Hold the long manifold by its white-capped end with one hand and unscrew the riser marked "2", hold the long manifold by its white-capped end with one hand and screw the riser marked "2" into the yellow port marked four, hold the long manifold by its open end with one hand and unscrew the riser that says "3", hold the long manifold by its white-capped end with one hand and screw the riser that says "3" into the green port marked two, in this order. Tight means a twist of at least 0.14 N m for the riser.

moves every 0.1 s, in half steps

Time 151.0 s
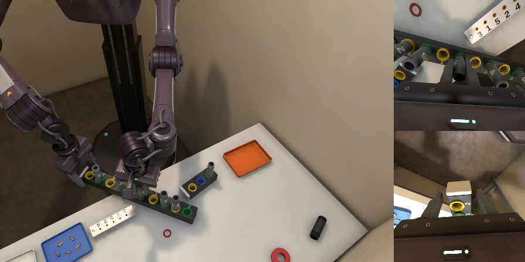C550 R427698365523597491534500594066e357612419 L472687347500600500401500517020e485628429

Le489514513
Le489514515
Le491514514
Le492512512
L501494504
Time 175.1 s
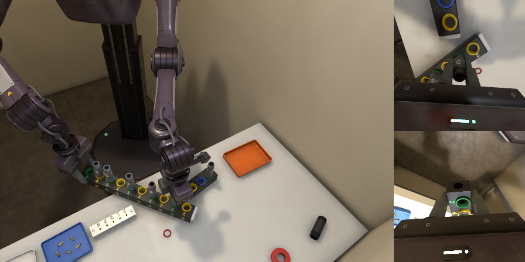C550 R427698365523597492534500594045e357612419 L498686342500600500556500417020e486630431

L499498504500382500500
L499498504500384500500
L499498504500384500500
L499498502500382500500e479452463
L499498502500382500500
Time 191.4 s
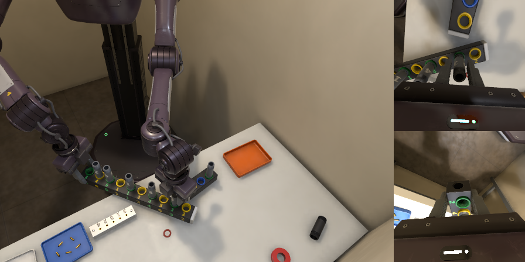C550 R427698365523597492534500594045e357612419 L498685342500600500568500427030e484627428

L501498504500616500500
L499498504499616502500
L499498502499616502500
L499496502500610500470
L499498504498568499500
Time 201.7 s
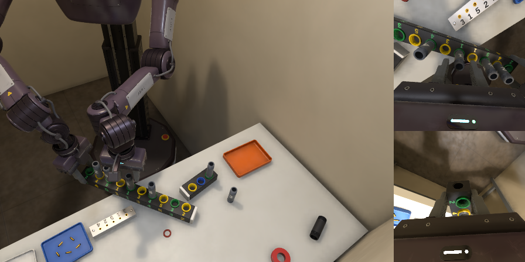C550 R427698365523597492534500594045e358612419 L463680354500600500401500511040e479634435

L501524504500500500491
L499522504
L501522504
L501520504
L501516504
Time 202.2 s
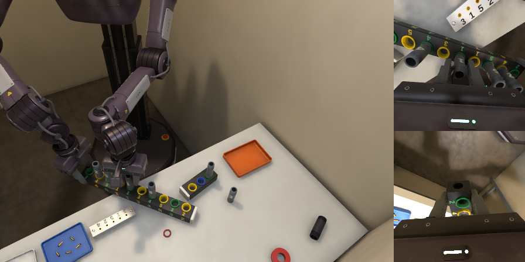C550 R427698365523597492534500594045e358612419 L463686354500600500401500511031e475635436

L501508503
hold
L499498502
R499498502498500499521 L499498502498500499469
hold
hold
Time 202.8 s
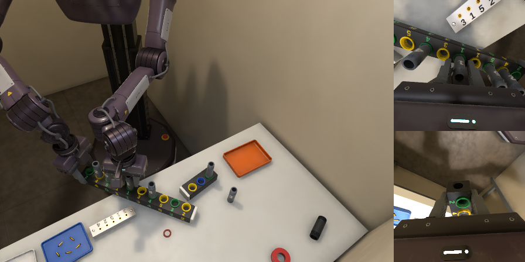C550 R427698365522597492534500594045e357612419 L463687354500600500401500511031e474635437

hold
hold
hold
hold
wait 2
L501496503e501502503
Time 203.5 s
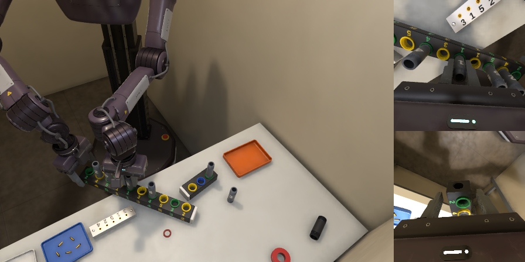C550 R427698365523597491534500594066e357612419 L463687354500600500401500511020e474635437

Le504506508
Le504506508
L506490502
L520470496
L540448488
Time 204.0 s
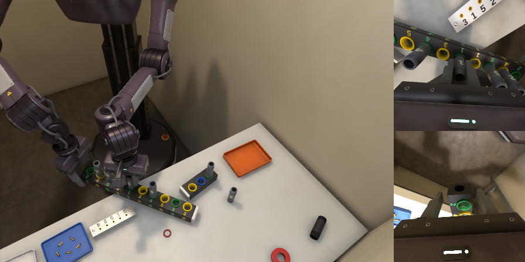C550 R427698365523597491534500594066e357612419 L464685353500600500401500511020e477637438

L562436479e531482477
L571438471500508500500
L553446467500532500500
L525456464498556499500
L503472467498572499500
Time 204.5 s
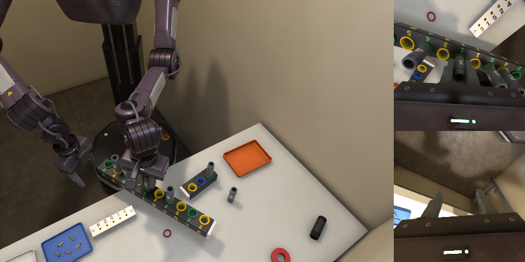C550 R427698365523597491534501594066e357612419 L479672345500600500406499534020e483631432

L493486472498582499500
L494494475498584499500
L497494478498584499500
L503494480500584500500
L506494483500584500500
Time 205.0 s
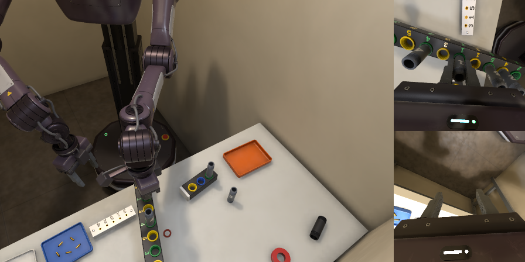C550 R427698365523597491534501594066e357612419 L478671337500600501460499591020e481626427

L508494488497582501500
L511494491497584501500
L513494494500584500500
L514492496500584500500
L516494501500584500500
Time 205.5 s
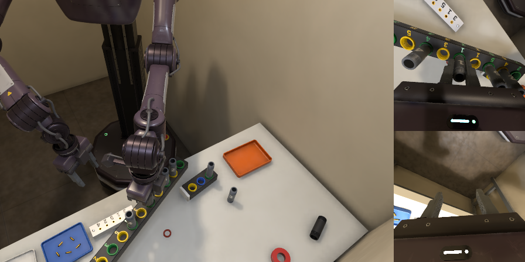C550 R427698365523597491534500594066e357612419 L481671334500600500539500592020e483623425

L517494506500582500500
L516494510499582502500
L516494514499582502500
L518494521500582500500e517490493
L518494523500578500500
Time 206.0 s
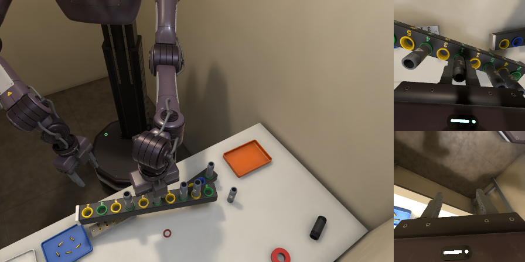C550 R427698365523597491534500594066e357612419 L486671336500600500593500536020e486623425

L515494524500568500500
L513500525500556500500
L507512522500540500500
L503518516502524501500
L501508509502510501500
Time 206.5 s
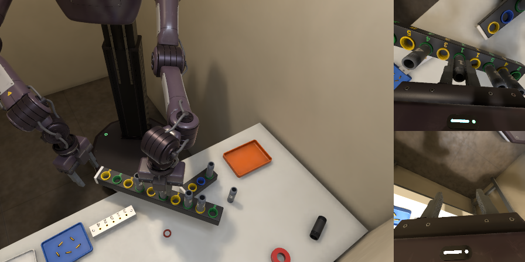C550 R427698365523597491534501594066e357612419 L489674340500600500599500490020e487625426

L499496504500502500500
L499492504
hold
hold
L477502511
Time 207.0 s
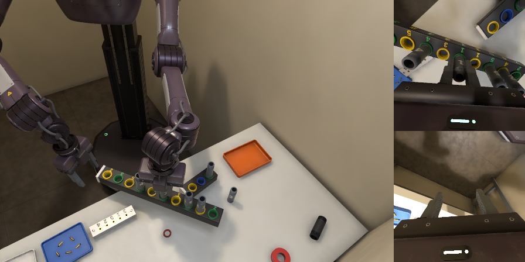C550 R427698365523597491534501594066e357612419 L490674341500600500599500489020e487625426

L458510519
L451516521500502500500
L454512518
L458514517
L464514518
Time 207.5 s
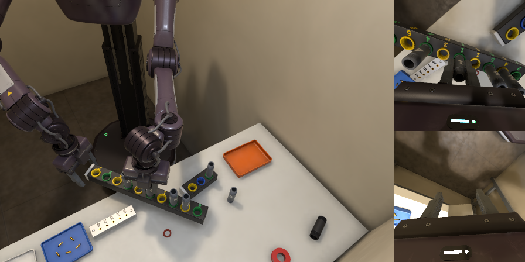C550 R427698365523597491534500594066e357612419 L478679345500600500599500488020e482630430

L471514516
L473514512
L480516510
R499498504500500500489 L489516509
L496514507
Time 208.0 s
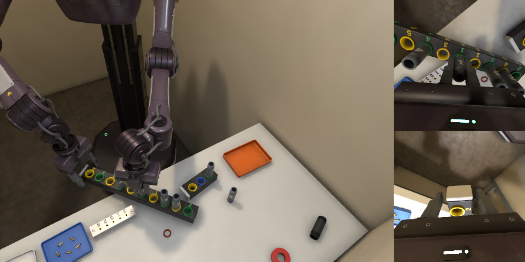C550 R427698365523597491534500594066e357612419 L472685347500600500599500488020e481632433

L499512504
L499504504
hold
L499494504
R499496502500500500460 L499498504500500500514
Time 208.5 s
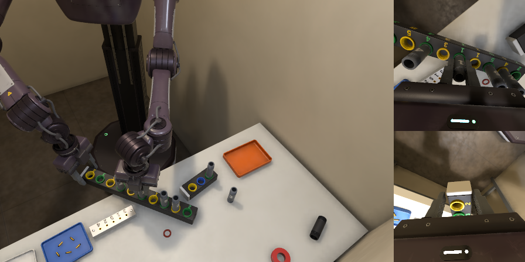C550 R427698365523597491534500594055e357612419 L472687347500600500599500488020e482633433

R499496502500500500460
R499498502501500498460
R499498502501502498490
R499498502500502500490
R499498502500500500490
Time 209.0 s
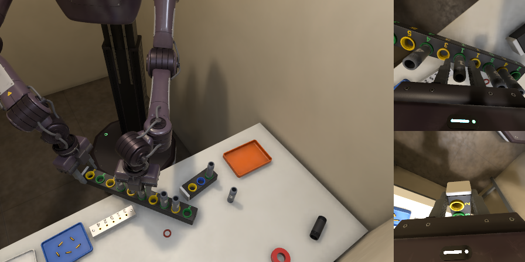C550 R427698365523597492534500594045e358612419 L472687347500600500599500488034e482632433

hold
hold
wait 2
L499476502500472500500
L499452502500440500500
L499438504500422500500
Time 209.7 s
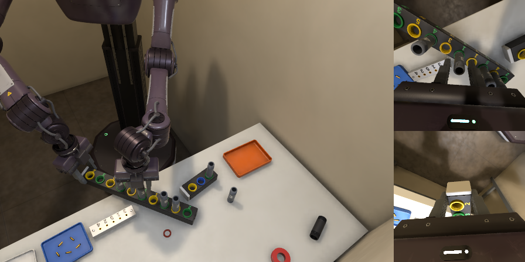C550 R427698365523597492534500594045e357612419 L472681347500600500598500518034e480633434

L506434502500416500500
L537434491500416500500
L574440481500418500500
L603456484500418500500
L613476492500418500500
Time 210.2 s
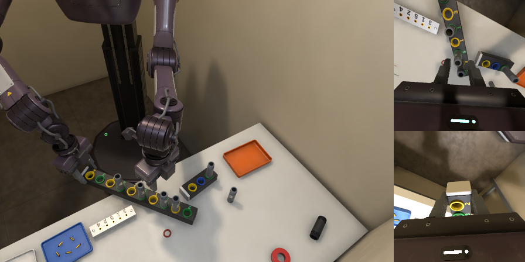C550 R427698365523597492534500594045e358612419 L490666343499600500556500583034e482631432

L617490497499418497500
L618498502499418497500
L618506508500420500500
L614512511500420500500
L609520516499422497500
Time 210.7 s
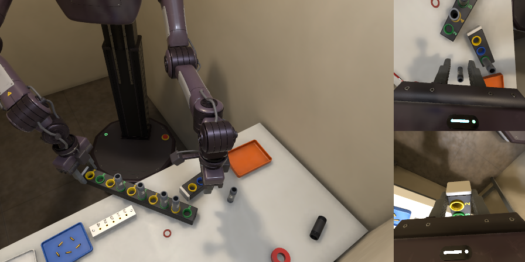C550 R427698365523597492534500594045e357612419 L522668344499600500481500598034e497628431

L602526518499426497500
L584532520501436498500
L564534522500446500500
L542534520498456499500
L523530518499466497500
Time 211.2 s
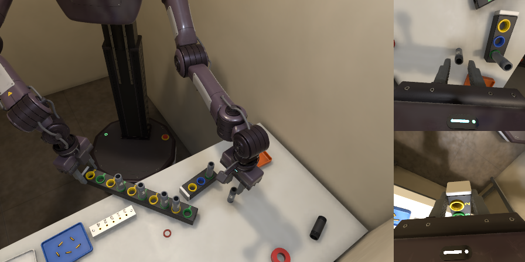C550 R427698365523597492534500594045e357612419 L541678349499600500433500574034e505627432

R497498503 L509518511501482498500
hold
hold
L497496503
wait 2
L494496504
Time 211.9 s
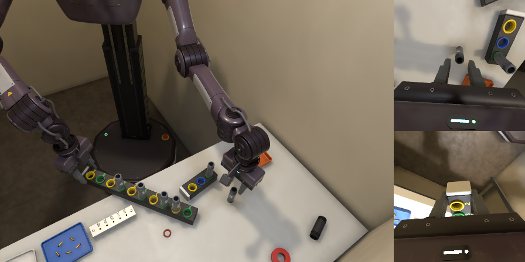C550 R427698365523597492534500594045e357612419 L542679350500600500430500571034e505627433

hold
L495498503
hold
hold
hold
L499512504
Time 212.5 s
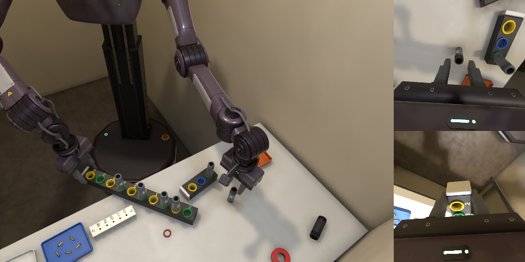C550 R427698365523597492534500594045e357612419 L542680349500600500430500571034e505627433

L501526504
L501530504
L499524504
L496520505
L496518505
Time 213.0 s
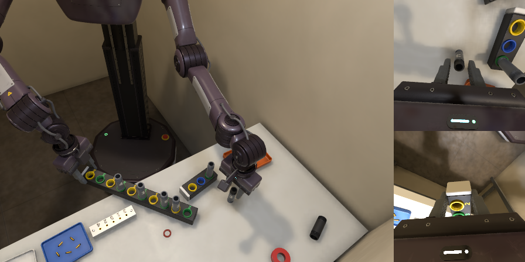C550 R427698365523597492534500594045e357612419 L542688350500600501430499571034e504627432

L499510504
hold
hold
L497496503498500499466
hold
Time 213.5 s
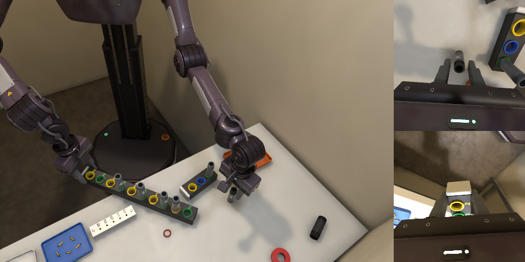C550 R427698365523597492534500594045e357612419 L542689350500600500430500571034e504628433

hold
hold
hold
hold
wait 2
L499472504
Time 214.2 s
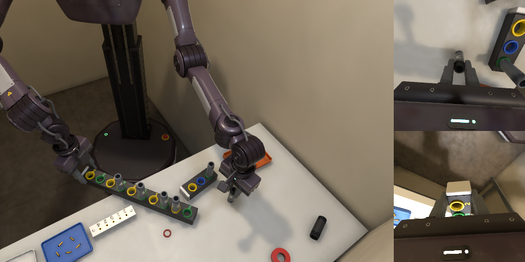C550 R427698365523597492534500594045e357612419 L542688350500600500430500571020e504628433

L495448503500498500500
L475440494500494500500
L449446483500490500500
L424456470500486500500
L408466465502484501500
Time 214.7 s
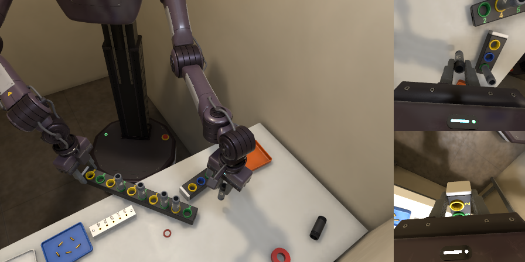C550 R427698365523597492534500594045e357612419 L530675344500600500424500565020e501627431

L407478464502486501500e469478473
L412486466500486500500e469478475
L426494471498488499500
L438502477498490499500
L453512484500492500500
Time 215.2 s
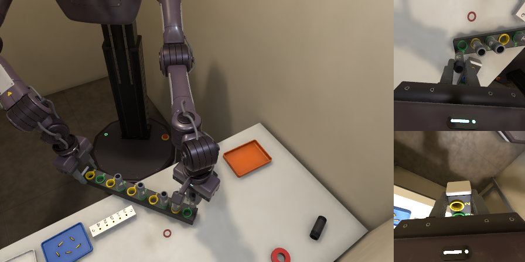C550 R427698365523597492534500594045e357612419 L509674335500600500417500555020e493623425

L469518492500494500500
L484510497
hold
hold
hold
L498498506
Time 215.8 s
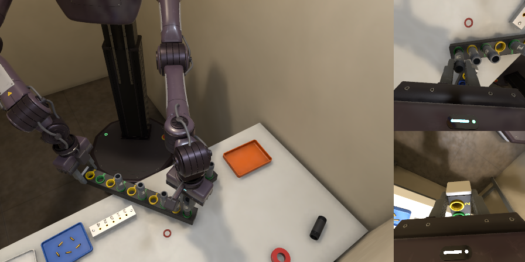C550 R427698365523597492534500594045e357612419 L507676334500600500416500554020e491621424

hold
L499500504
L501506503
L501508503
L501506503
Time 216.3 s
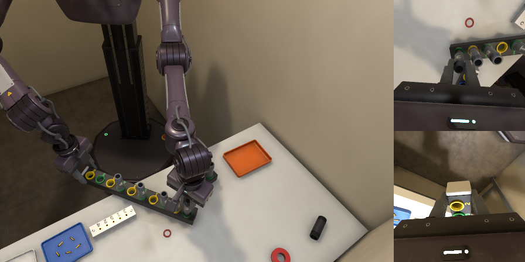C550 R427698365523597492534500594045e357612419 L507678334500600500416500554020e491621424

L499504504
L499504504
L498504506
L498504506
hold
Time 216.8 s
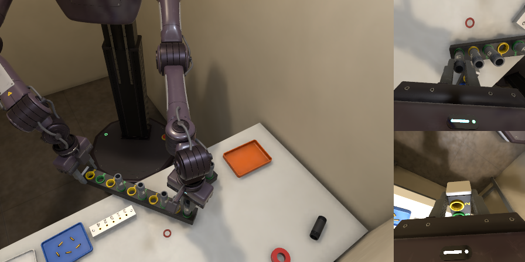C550 R427698365523597492534500594045e357612419 L507679334500600500416500554020e491620423

hold
L499502504500548500500
L499500504500598500500
L498500506498616499500
L498500506498618499500
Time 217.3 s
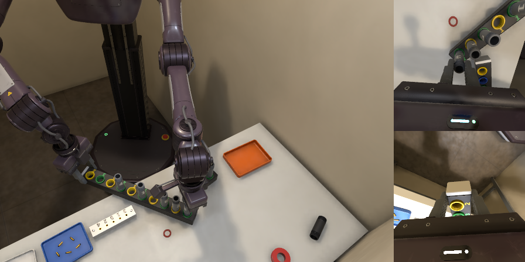C550 R427698365523597492534500594045e357612419 L507679334500600500470500595020e493622424

L498500506500620500500
L499500504500620500500
L499500504500618500500
L499500504500616500500e522462480
L499500504498616499500
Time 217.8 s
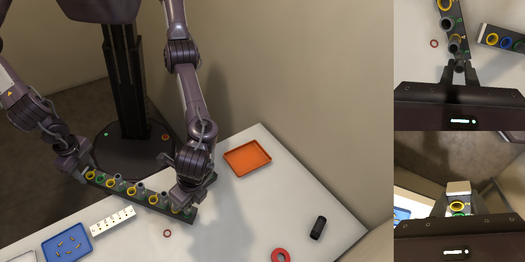C550 R427698365523597492534500594045e358612419 L507679334500600500573500569020e497618423

L498500506498618499500
L499500504500618500500
L499500504500618500500
L498500506498616499500
L500500506500616500500
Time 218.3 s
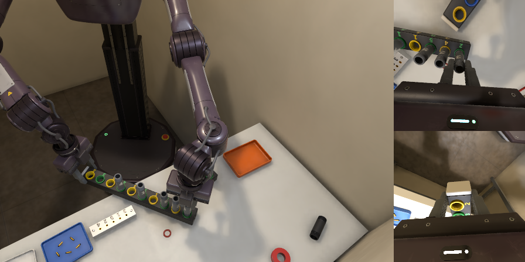C550 R427698365523597492534500594045e357612419 L507679334500600500593500464020e502608418

L500500506500618500500e499474489
L500500506498618499500e497496497
L500500506498616499500e497496497
L498500506500616500500e495494496
L498500506500618500500e496500499
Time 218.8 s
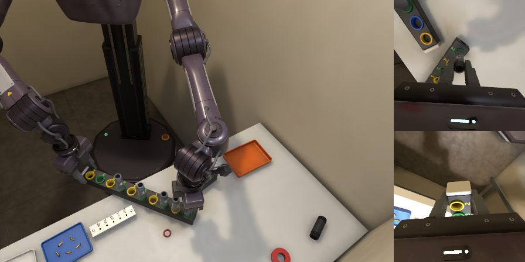C550 R427698365523597492534500594045e357612419 L507679334500600500520500402020e502604417

L498500506498618499500e496502499
L498500506498616499500e497494497
L498500506500608500510e496498499
L498500506500568500506
L500500506498524499500
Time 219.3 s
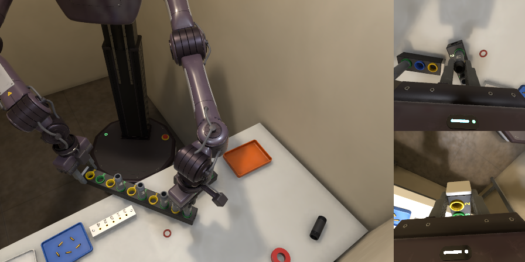C550 R427698365523597492534500594045e357612419 L507680334500600500430500429025e502605417

hold
L498496506
hold
hold
L496496505500500500500
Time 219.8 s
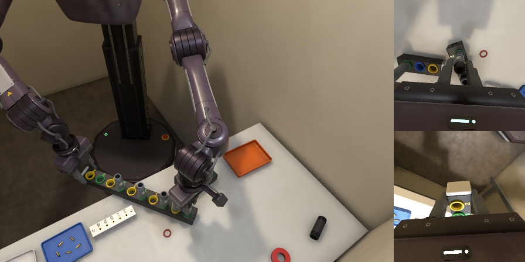C550 R427698365523597492534500594045e357612419 L507680334500600500430500429026e502605418

hold
L497496508
hold
L497496508
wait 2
L497496509
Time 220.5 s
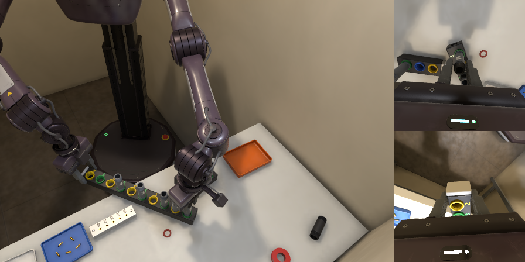C550 R427698365523597492534500594045e357612419 L507680334500600500430500429026e502605417

hold
L499496510
hold
L497496508
hold
L496496505500476500500
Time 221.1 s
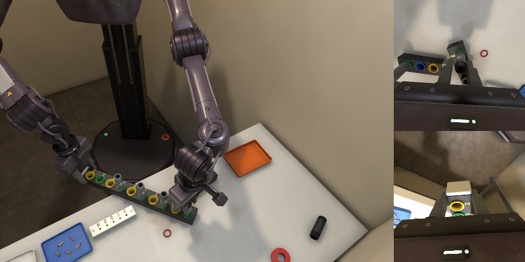C550 R427698365523597492534500594045e357612419 L507680334500600500430500429026e502606418

L496496505500432500500
L496496507500402500500
L495498509500394500500e487534513
L496498507500392500500e483536513
L496498507500392500500
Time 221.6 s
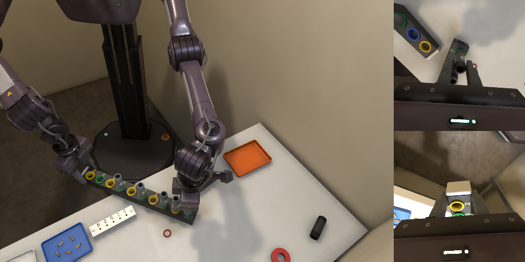C550 R427698365523597492534500594045e357612419 L507680334499600500508500400026e500614421

L494496504501392498500
L496498505501392498500
L496498505500394500500
L498498506500394500500
L498496506500394500500
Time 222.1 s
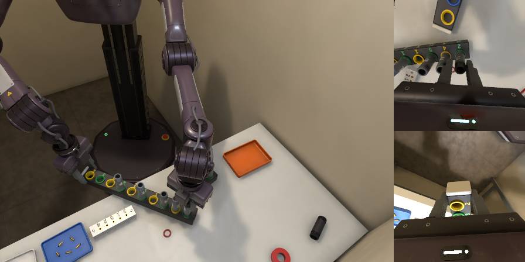C550 R427698365523597492534500594045e357612419 L507680334499600500584501446026e495621424

L497496503501394498500
L499498504501392498500
L499498504499392497500
L498498506498392499500
L499496504500394500500
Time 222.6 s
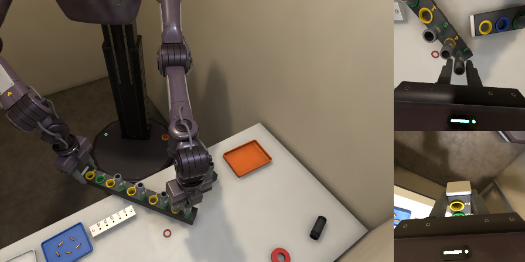C550 R427698365523597492534500594045e357612419 L507680335500600500584500554026e491622425

L499496504500394500500
L497496503500394500500
L499498504500392500500
L501496504501392498500
L498496506501418498474
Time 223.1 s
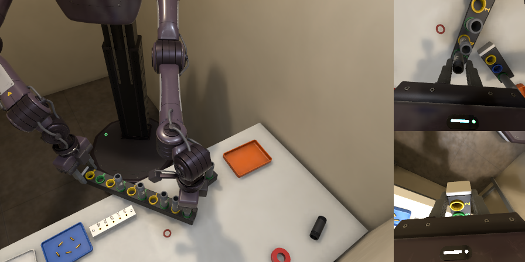C550 R427698365523597492534500594045e357612419 L507680334500600500498500600026e488616420

L496496505500462500500
hold
hold
hold
hold
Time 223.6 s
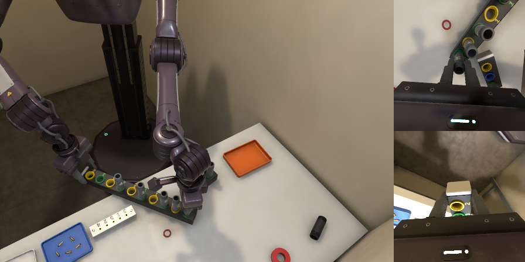C550 R427698365523597492534500594045e357612419 L507680334500600500481500598020e487614419

L500498506500526500500
L500498506500574500500
L500498506500606500500
L500498506500616500500
L500498506498618499500
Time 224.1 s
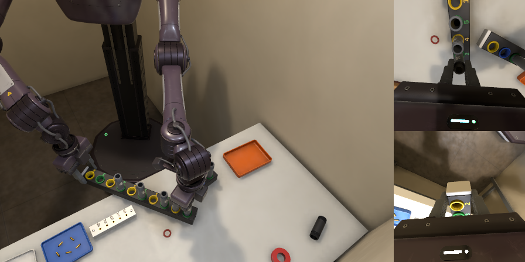C550 R427698365523597492534500594045e357612419 L507680334499600500558500581020e489620423

L499498504498618499500
L499498504500618500500
L499498504498618499500
L499498504498616499500
L497498503500616500500
